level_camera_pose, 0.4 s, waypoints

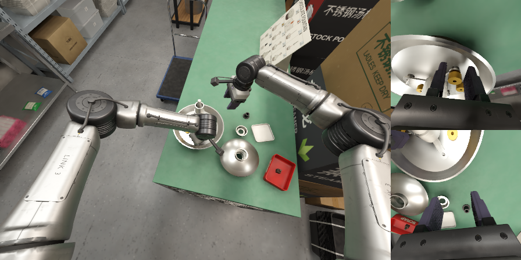R 152 526 391, -19 98 -2, -14 0 99, 52. L 20 626 258, -10 98 16, -85 0 -53, 33. Base. Camera 716, 0 90 43, 100 0 0
R538632348481598498486500599052 L505656314490598516415500447033 B500500500

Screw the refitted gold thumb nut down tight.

L506656315484598509451500413033
